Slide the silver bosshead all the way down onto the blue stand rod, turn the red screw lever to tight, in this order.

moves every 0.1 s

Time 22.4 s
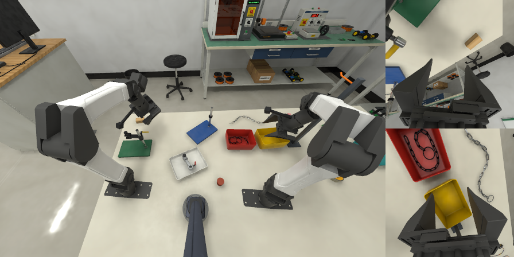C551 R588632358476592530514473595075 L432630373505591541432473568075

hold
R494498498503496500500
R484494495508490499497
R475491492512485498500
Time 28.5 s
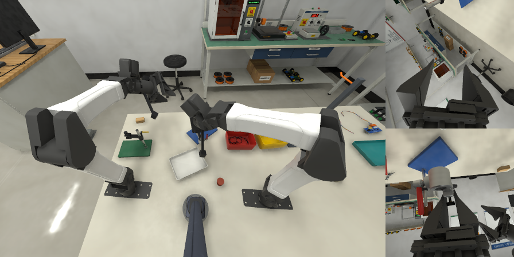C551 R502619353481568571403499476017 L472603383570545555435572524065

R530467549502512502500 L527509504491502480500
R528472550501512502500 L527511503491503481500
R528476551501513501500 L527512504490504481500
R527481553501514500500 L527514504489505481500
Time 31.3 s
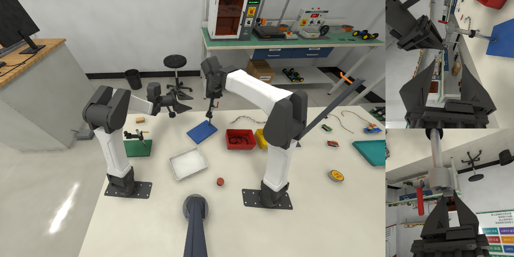C551 R522614398505567574400499507017 L497616387595510529491599495061

hold
hold
R500499502504501500500
R499507501505501500500
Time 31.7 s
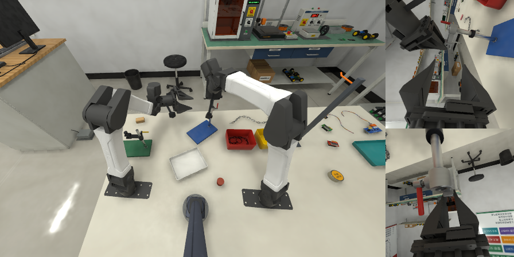C551 R522616398505567575400499507017 L497616387595510529491599495061

R501513502
R501513502
R501511501503500500500
R501509501
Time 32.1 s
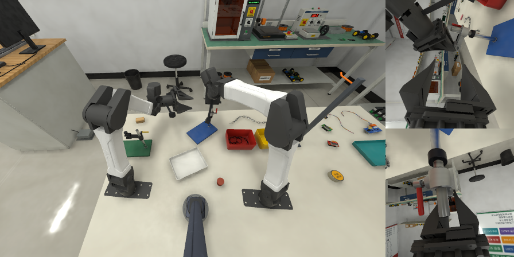C551 R522624398505566575400499507017 L497616387595510529491599495061

R502506501
R502503501
R500499500
hold
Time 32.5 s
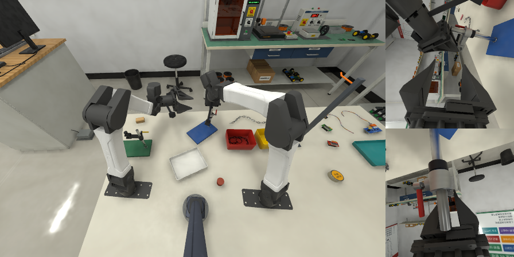C551 R522627398505565576400499507017 L497616387595510529491599495061

hold
R502496500502501500522
R501494500502500500531
R502492500
R501491500501500501500
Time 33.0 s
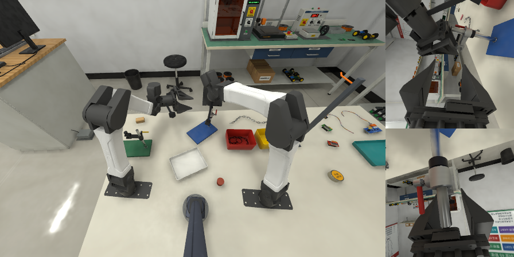C551 R522625398505564577400499507048 L497616387595510529491599495061

R500484498500500502500
R500475497498500505500
R501470497497500510500
R504471496495500516500
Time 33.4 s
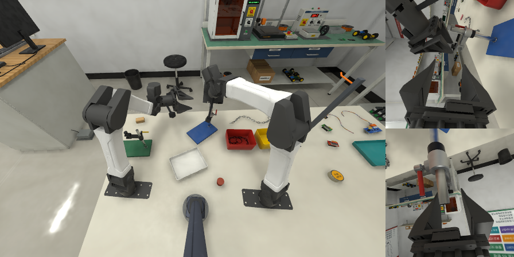C551 R522619397501567575400494507048 L497616387595510529491599495061

R506477494494500518500
R507482493493500519493
R508487492492500519500
R509490490492500520489 L503501500500501500493
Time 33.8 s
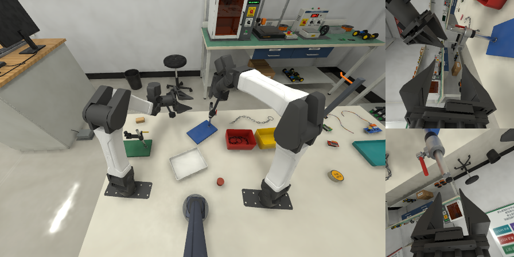C551 R525613395485572568405472509041 L497616387595510529491599495061

R510492489493500519500 L508506500
R510495487493499519489 L515512499501501499491
R510499487493499519500 L520517500
R510501486492500519490 L523518500501500499494
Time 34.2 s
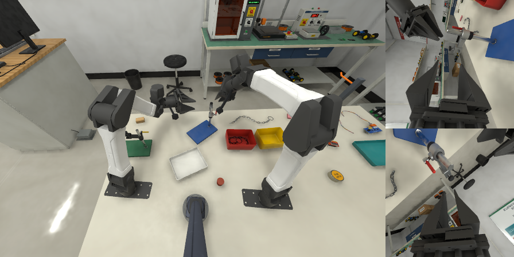C551 R528611391467572561414450512019 L502619387595509528491600496048

R509504484492500519500 L525517500501500500500
R507505483492500519491 L526515500
R505506481493500519500 L527513500501501499500
R504507480493500519500 L528512500501501499500
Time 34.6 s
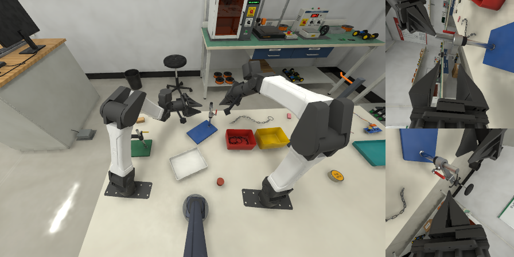C551 R531614385450568553428433518000 L511625387596509528491600497042

R503508478493499520500 L529510500
R501509478493499519500 L529508500
R498508478493500518500 L525505500
R496507479494500516500 L521504500
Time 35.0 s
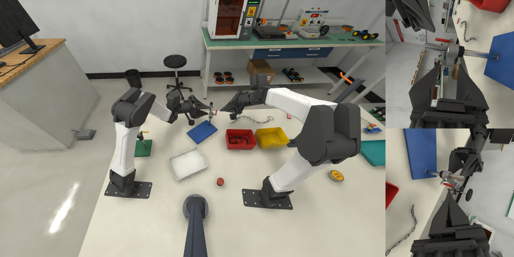C551 R532618377434559546446420525000 L521628387596508527492600498042

R497504485496500511500 L513502500
hold
L502501501
hold
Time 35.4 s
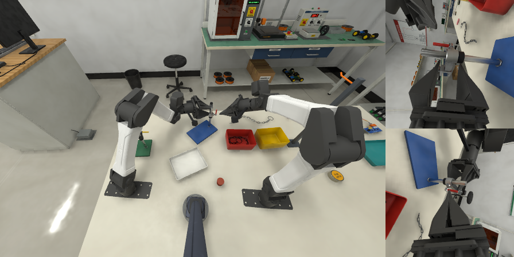C551 R531619373429555544453416528000 L524629387596508527492600498042

R499499499 L502501500500500500460
R494503501501498500500 L502501501500500500460
R489507504501496499500 L502501501500500500462
R484511505
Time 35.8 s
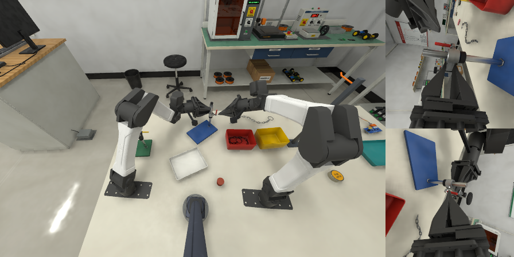C551 R528621374428555542452416526000 L524628387596507527492600500016

R484511507
R489505512
R496500517
R500498520501500500500
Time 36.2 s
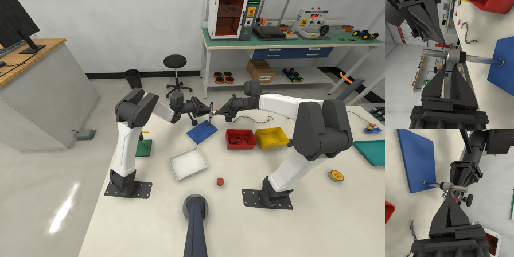C551 R525623378428555542452416526000 L524628387596507527492600500016

R499500520
R500504519
R502508519
R502512515
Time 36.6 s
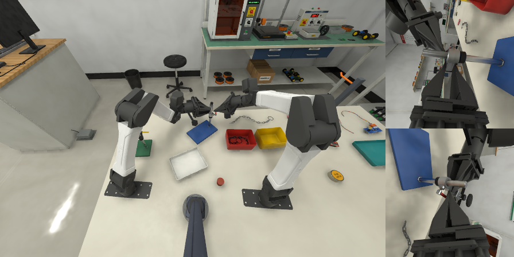C551 R525625384427555541452416526000 L524628387596507527492600500016

R502515512
R502518507
R502519503
R501520497
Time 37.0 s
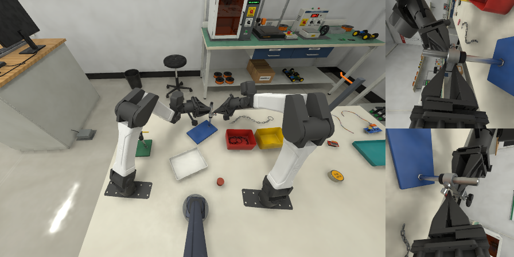C551 R525630386427554542452416525000 L524628387596507527492600500016

R501520492
R502518487
R501515482
R500510477
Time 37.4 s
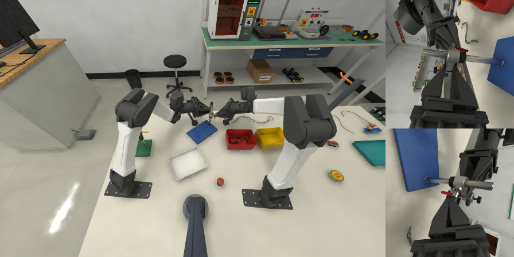C551 R525634383427553544452415523000 L524628387596507527493600500016

R497505474
R494500471
R492494470
R490489472
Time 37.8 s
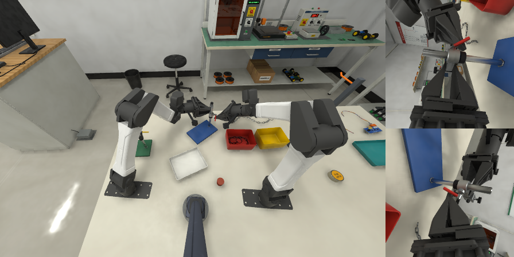C551 R526633378431555547451416524000 L524628387596507527493600500016

R489484476
R488481480
R487479483
R487477486
